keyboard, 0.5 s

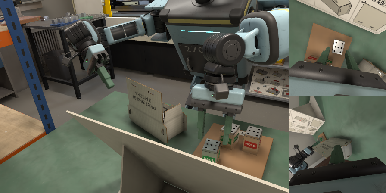R -143 303 679, 47 71 -53, -46 71 54, 0. L 134 362 451, -12 97 -22, -89 0 46, 48. Base. Camera 445, -4 47 88, 100 9 0

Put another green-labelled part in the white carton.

L> a3 f25 s5 q1
